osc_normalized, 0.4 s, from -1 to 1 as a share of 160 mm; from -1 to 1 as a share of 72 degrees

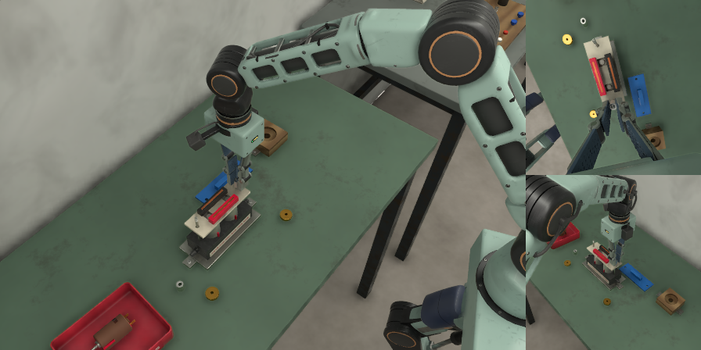R 582 -79 992, 0 0 -100, 93 -36 0, 14. Base. Camera 333 531 1841, 19 -59 -79, -95 -31 1

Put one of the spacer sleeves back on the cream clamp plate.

[0.001, 0.000, -0.078, 0.000, 0.000, 0.000, 0.88, 0.000, 0.000, 0.000]
